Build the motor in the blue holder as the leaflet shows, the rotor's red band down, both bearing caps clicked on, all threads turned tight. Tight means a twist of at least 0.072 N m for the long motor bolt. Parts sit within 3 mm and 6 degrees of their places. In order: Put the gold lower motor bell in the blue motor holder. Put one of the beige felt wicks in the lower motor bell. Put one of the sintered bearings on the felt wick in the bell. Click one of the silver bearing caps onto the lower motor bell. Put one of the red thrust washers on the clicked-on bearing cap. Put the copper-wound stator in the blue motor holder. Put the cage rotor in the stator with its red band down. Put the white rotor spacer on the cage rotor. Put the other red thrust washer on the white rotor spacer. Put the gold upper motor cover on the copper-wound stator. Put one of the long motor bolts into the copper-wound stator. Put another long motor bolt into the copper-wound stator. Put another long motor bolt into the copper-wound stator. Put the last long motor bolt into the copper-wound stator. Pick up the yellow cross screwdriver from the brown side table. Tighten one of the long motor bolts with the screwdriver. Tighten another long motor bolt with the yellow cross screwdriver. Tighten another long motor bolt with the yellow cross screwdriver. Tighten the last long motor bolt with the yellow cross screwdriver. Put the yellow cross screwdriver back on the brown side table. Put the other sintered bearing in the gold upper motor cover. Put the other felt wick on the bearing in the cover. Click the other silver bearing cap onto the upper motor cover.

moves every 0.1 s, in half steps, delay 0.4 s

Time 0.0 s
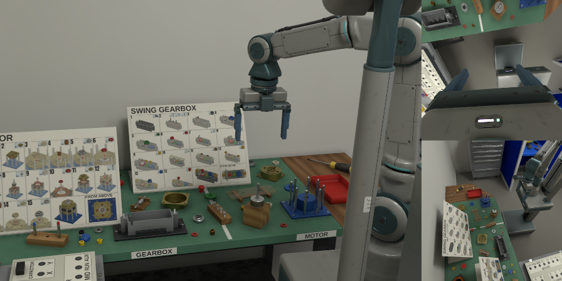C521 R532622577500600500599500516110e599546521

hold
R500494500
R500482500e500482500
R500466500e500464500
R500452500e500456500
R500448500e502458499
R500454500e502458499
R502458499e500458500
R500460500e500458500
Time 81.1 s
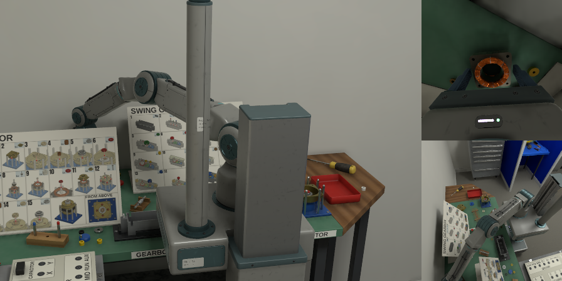C521 R394705687501600500575499566096e457608639

hold
hold
hold
hold
R500484500e510490505
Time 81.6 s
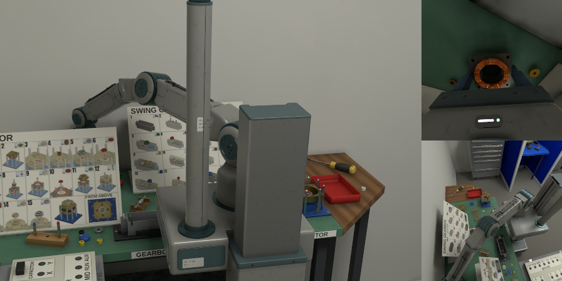C521 R394705687501600500575499566083e457608639

R500466500e511476503
R501434502
R500406500
R500386500
R501376502
R503370501
R500370500
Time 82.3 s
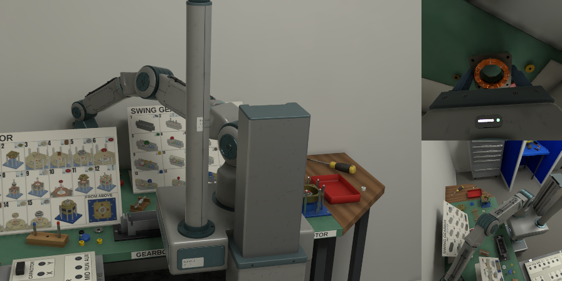C521 R394694686501600500575499566083e459601639

R500368500
R503370501
R515370505500504500500
R529376508500506500500
R554390519501506502500
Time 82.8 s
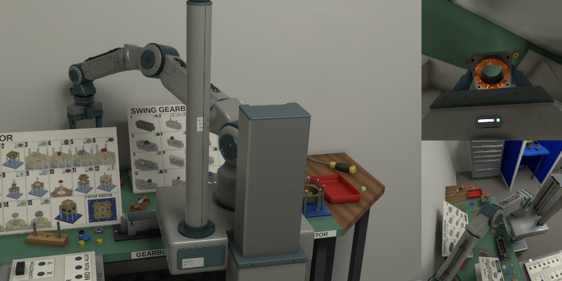C521 R394665687501600500575499566083e462587636

R579410524501506502500
R603436526500506500500
R616462525500506500500
R621488522500508500500
R624502515500508500500e583446494
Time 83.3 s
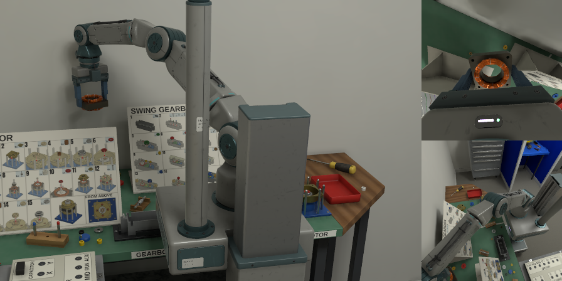C521 R405632690500600501578499562083e472570632

R625512508499508498500
R624514503500508500500
R623516497500508500500
R622516493500510500500
R623516485499510498500
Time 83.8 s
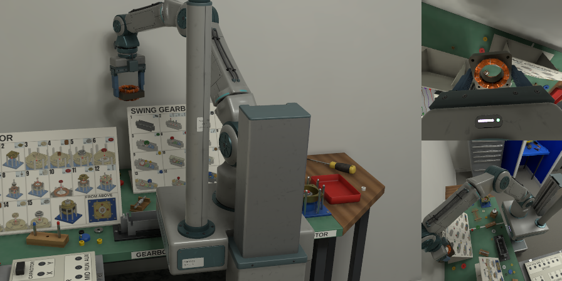C521 R434630696500600500582500558083e489556631

R622518481499510498500
R621518475500510500500
R620520470500510500500
R618520467500508500500
R616520464499508498500
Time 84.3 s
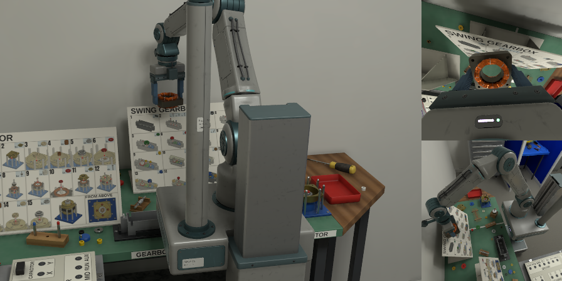C521 R470636694501600500587500550083e510544623

R615522462499510498500
R616524459500510500500
R615524457500510500500
R614524456500510500500
R610526453500508500500
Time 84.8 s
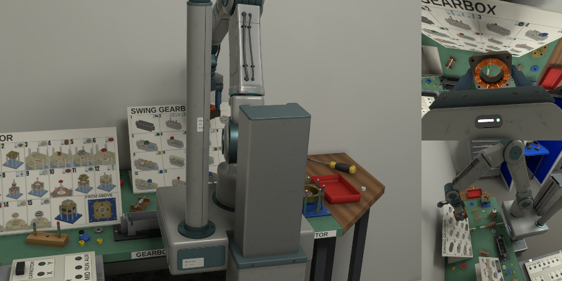C521 R499643687501600500590499543083e519538616

R609530452499508498500
R611530451499508498500
R609530449500508500500
R607530446500508500500
R605532442500508500500
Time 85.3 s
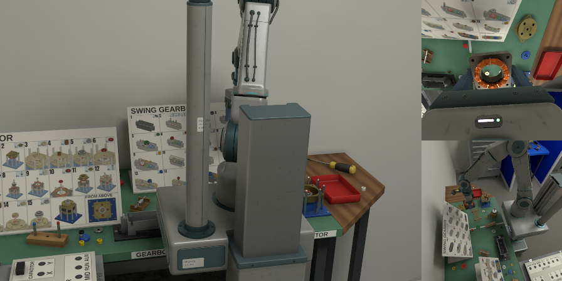C521 R530651676500600500594500535083e529535609

R600532438500508500500
R597532433500506500500
R589532427499506498500
R580534427499506498500
R557546444500504500500
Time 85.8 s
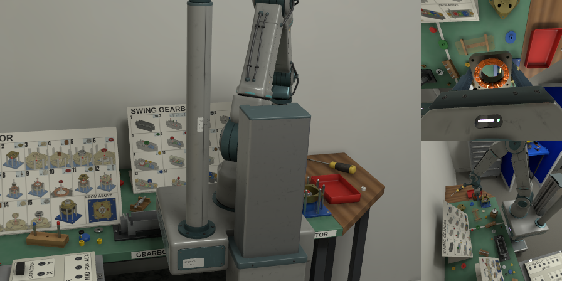C521 R562662660500600500596500527083e541536607

R535554465
R513548483500502500500
R503530493
R499512498
hold
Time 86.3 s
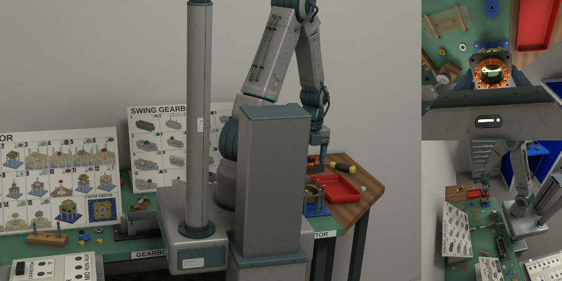C521 R580673645500600500597500523083e551539607

hold
hold
hold
hold
hold
hold
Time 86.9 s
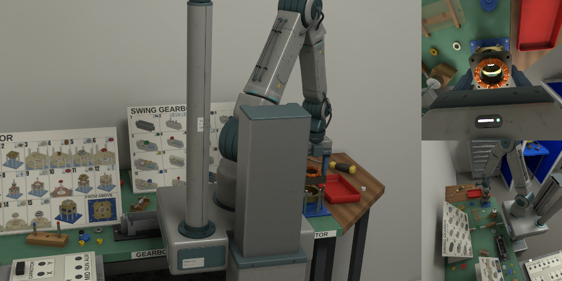C521 R581680644501600500597499523083e556543611

hold
R500496500
R498500501
R496504500
R494504501497500499500
R496504500
R498506501
R499508498
R499506498
R499506498
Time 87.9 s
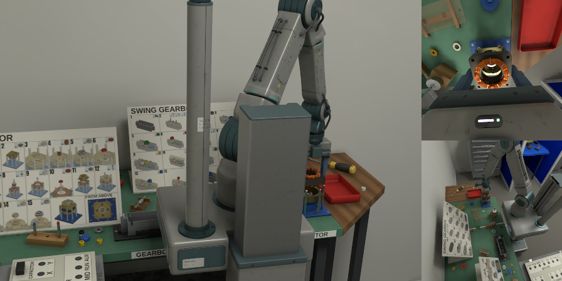C521 R580681644501600500597499523083e556544613

R500506500
R500506500
R500506500
R500506500
R500506500
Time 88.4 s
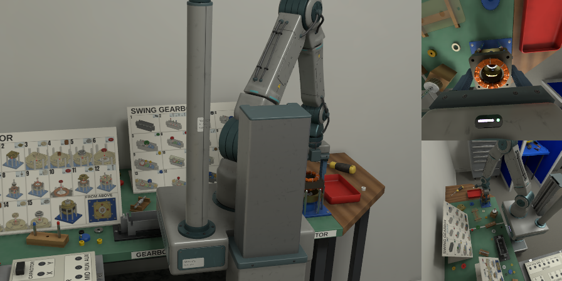C521 R580685644501600499597499523083e558546616

R500506500
R500506500
R500506500
R499508498
R499506498
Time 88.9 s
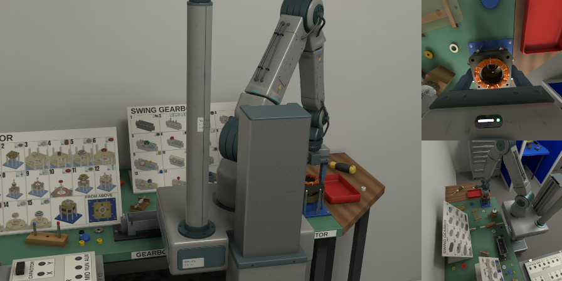C521 R580687644501600499597499523083e559548617

hold
R500502500500500500510
R500500500500500500508
hold
hold
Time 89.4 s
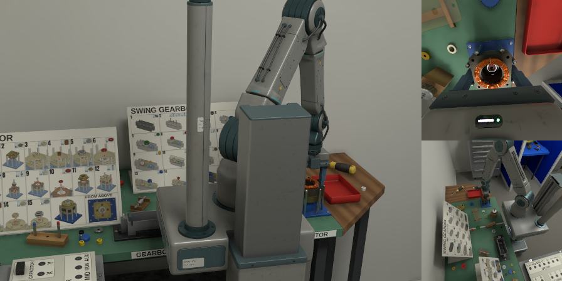C521 R580691644501600499597499523083e561550619

hold
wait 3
R500486500
R500470500
R500452500
R500438500
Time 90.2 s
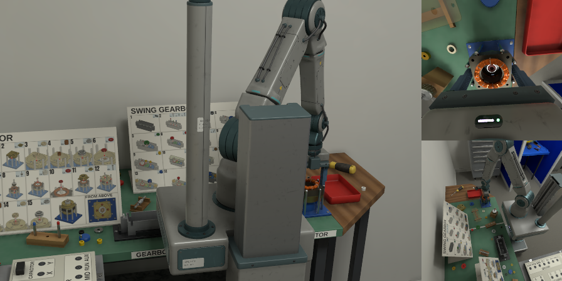C521 R580691644501600499597499523091e561550620

R500420500
R499412498
R500418500
R500438500
R500476500
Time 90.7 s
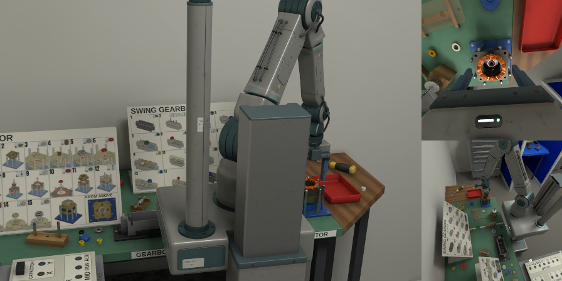C521 R580679644501600499597499523091e554541610

R500510500
R500518500
hold
hold
hold
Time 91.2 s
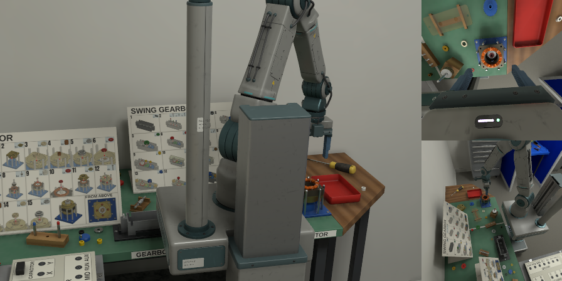C521 R580664644501600499597499523091e547535601

hold
B500500504
B500500512
B500500522
B500500532
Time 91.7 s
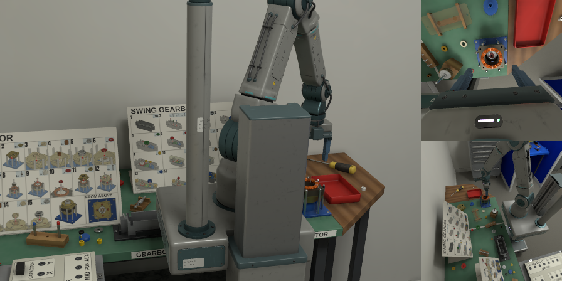C521 R580666644501600499597499523091e549536603

B499500540
R498500501 B499500547
B499500553
B499500559
B499500566
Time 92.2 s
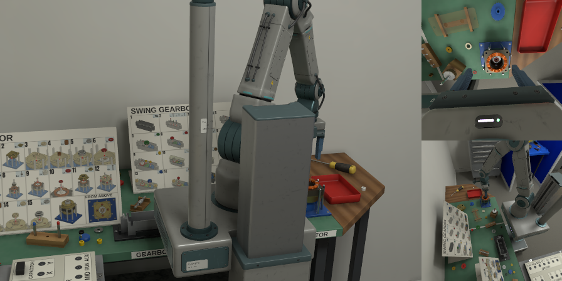C521 R572666648501600499595499531091e544536604

B499500571
B499500576
B499500579
B499500582
B499500584
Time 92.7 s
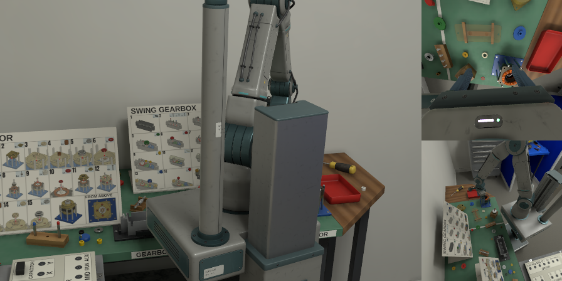C521 R553666655501600499587499549091e536536607

B499500585
R498500501 B499500584
B499500583
R500500500 B499500581
B499500578
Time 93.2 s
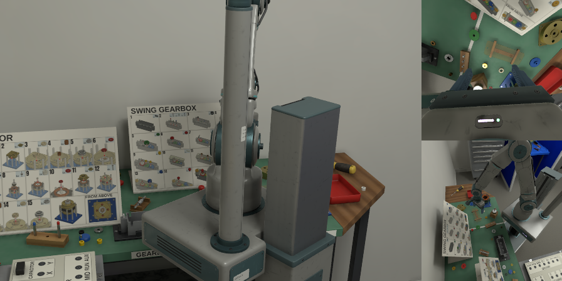C521 R519666658501600500566499575091e518536606

B499500573
B499500568
B499500563
B499500557
B500500550
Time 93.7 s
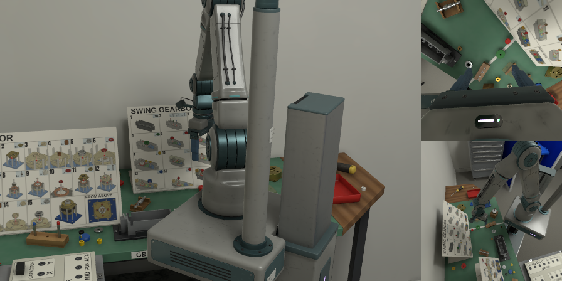C521 R492666652501600500544499590091e506536603

B500500542
R501500502 B500500533
B499500525
B499500516
R503500501 B500500508
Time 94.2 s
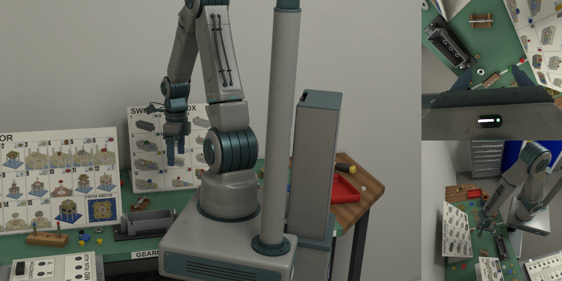C521 R473666643501600500524499597091e496536597

B497500501
R500500500 B489500498
B479500496
B469500494
B459500492
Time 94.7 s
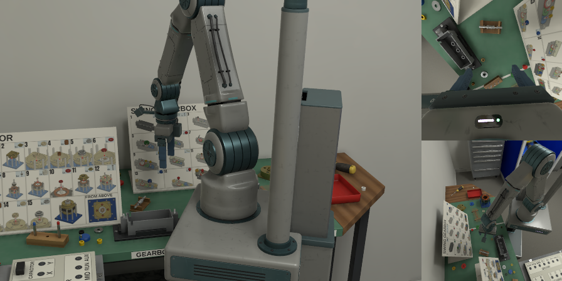C521 R467666639501600500517499599091e493536594

B451500491
B444500490
B439501488
B435501487
B432501488
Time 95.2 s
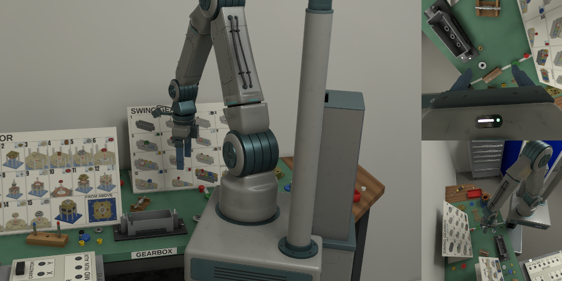C521 R483666637501600500519499598091e506536592

B431500490
B431501489
B433501488
B437501488
B442500491
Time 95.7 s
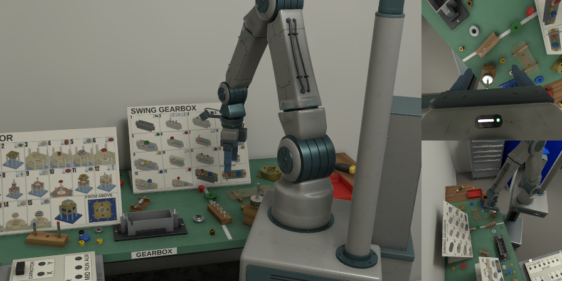C521 R525666631501600500523499597091e547536584

B447500492
B454500492
B463500492
B473500494
B483500497
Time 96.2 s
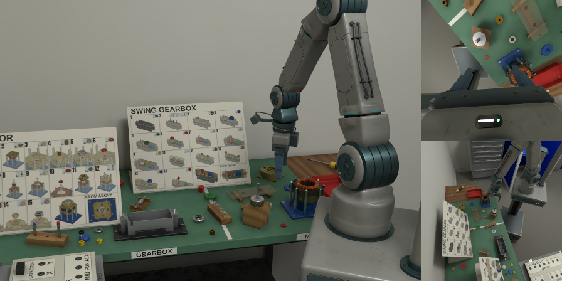C521 R560666624501600500527499596091e581536576

B493500498
B499500496
B502500488
B502500478
B502500467
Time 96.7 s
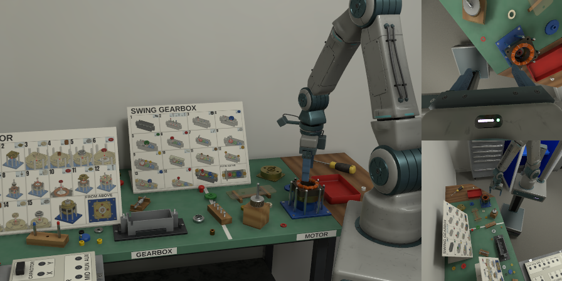C521 R574666621501600500529499596091e594536573

R501500502 B503500459
B504500450
B505500443
R502500499 B505500436
B505500431
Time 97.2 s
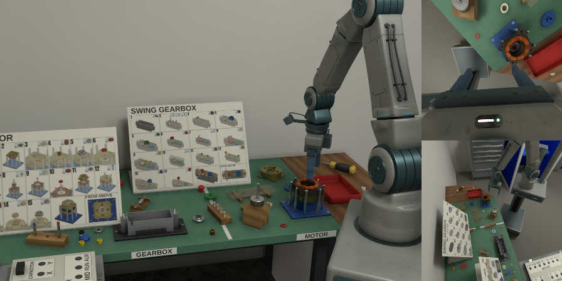C521 R580666624501600500536499593091e596536575

B506500426
B507500421
R501500502 B507500418
B506500416
B506499417
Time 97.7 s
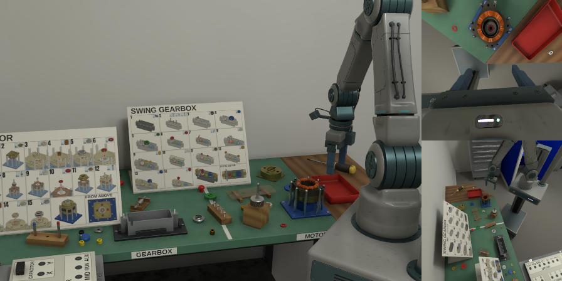C521 R600666633501600500556499583091e604536581

B507499417
B507499420
B506499423
B506500428
B505500433
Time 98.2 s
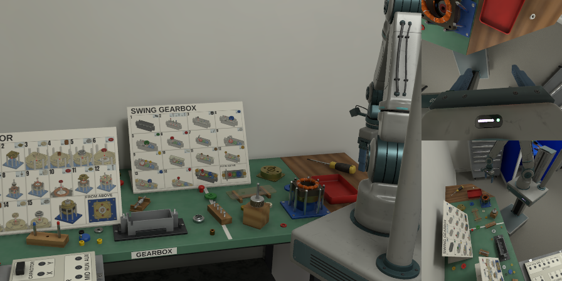C521 R629666636501600500578499562091e617536586

R498500501 B505500440
B504500447
B504500455
B503500463
B502500473
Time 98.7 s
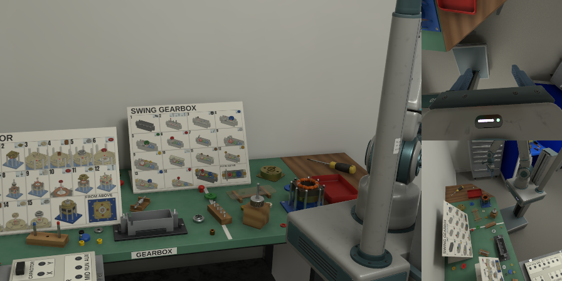C521 R655666632501600499592499539091e630536587

R498500501 B501500483
B501500492
hold
hold
hold
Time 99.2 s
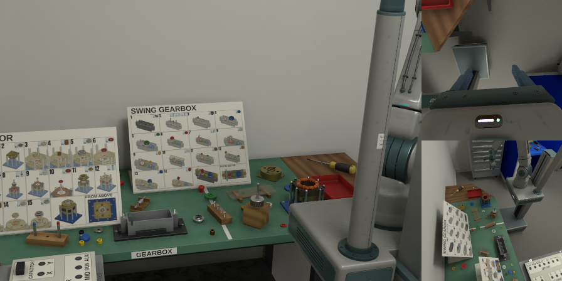C521 R668666627501600499597499526091e637536585

R500486500
R495472503500500500497
R478470518
R454480536500500500493
R428492551
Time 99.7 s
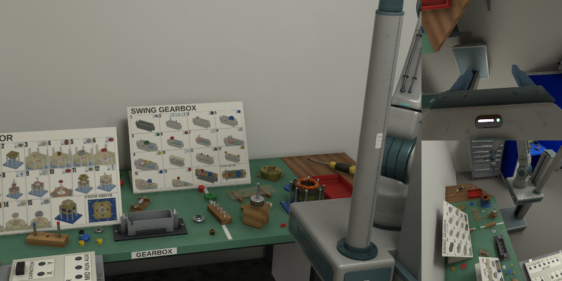C521 R668666627501600499597499525091e637536586

R411500557500498500492
R398502556
R393504552500498500490
R388504543
R386504535501498502490
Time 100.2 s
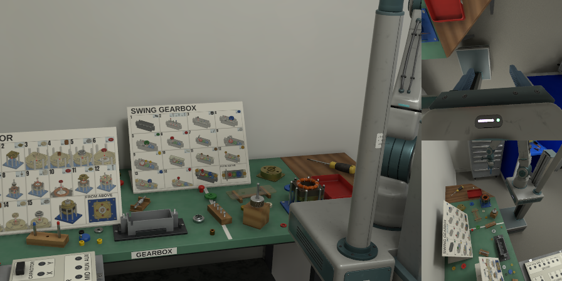C521 R654661637501600499597499525073e630535586

R383504527
R383504520500498500489
R381504512
R380504503501498502490
R379502495
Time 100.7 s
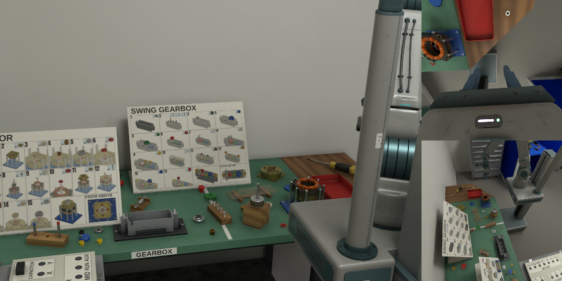C521 R626662647501600500596499527053e621535591

R382502488501498502490
R382504481
R384504473500498500500
R385504463
R388504456500498500500
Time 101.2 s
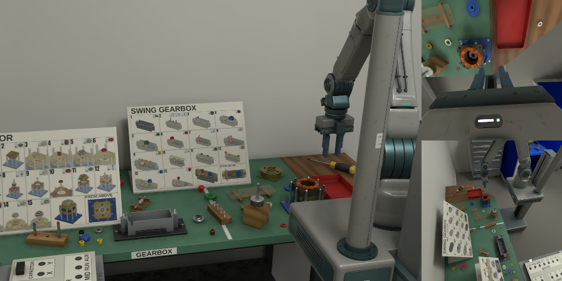C521 R594663648501600500596500528022e609536594

R393504448
R397504444501498502500
R401504439
R409504436
R429512443
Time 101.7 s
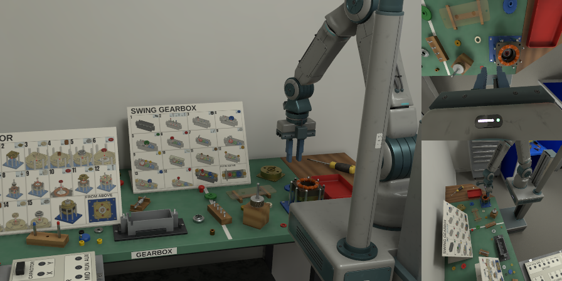C521 R560664637501600500595499530022e593537592

R449522456500498500500
R474528476
R491528494
R502518499
hold
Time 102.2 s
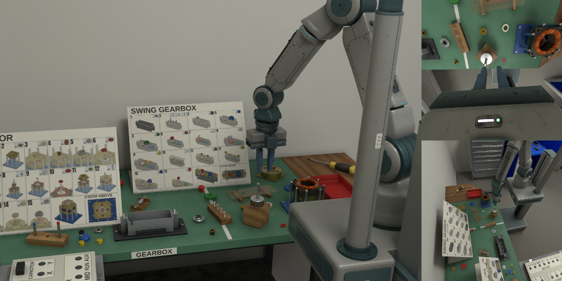C521 R540666622500600501595499531022e584538588

hold
hold
hold
hold
hold
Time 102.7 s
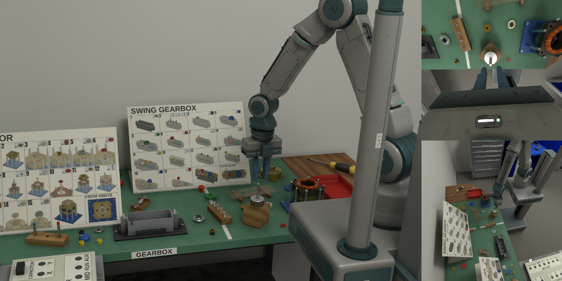C521 R538671620500600501595499531022e580541590

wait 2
R498508504
R496518505
R494526506
R495530508
R498532504
R500532500
R502526499
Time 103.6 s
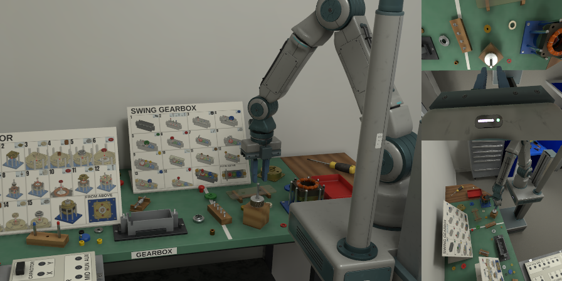C521 R537674621500600501595499531022e577543592

R500520500
R500510500500502500500
hold
hold
R501500502500500500478
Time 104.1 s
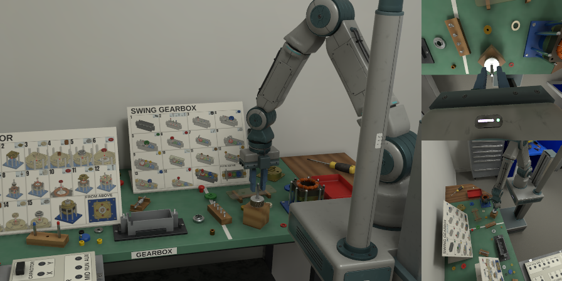C521 R537681622500600501595499531022e574546596

hold
R500500500
hold
hold
hold
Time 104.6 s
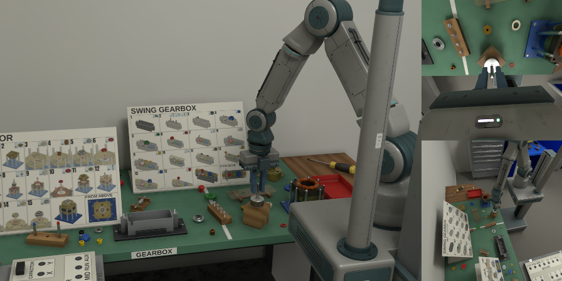C521 R537682622501600501595499531007e573547596

R500484500
R500466500
R502446499
R502432499
R500426500
R508428505
R533434519500502500500
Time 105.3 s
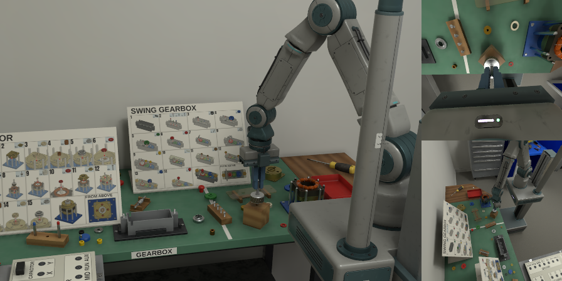C521 R537676622501600501595499530007e576544593

R561442535
R591456549500504500500
R606470557500506500500
R610478561500508500500
R609482559502506499500
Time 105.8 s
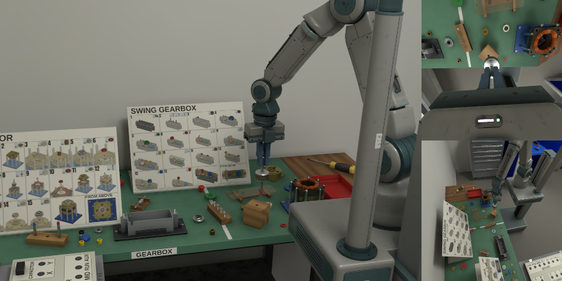C521 R542659624501600501595499530007e586537586

R602496555502504499500
R588514547500504500500
R554540530500504500500
R520558513
R501554502
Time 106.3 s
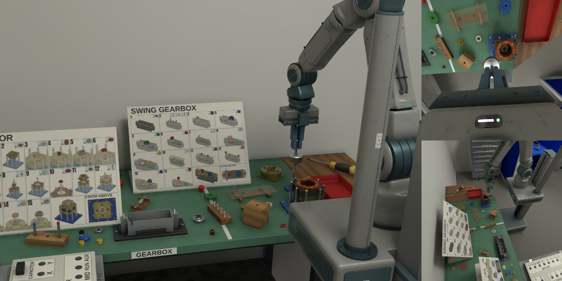C521 R570652640500600501597499525007e599533583

R496538498e497514530
R501518497
hold
hold
hold
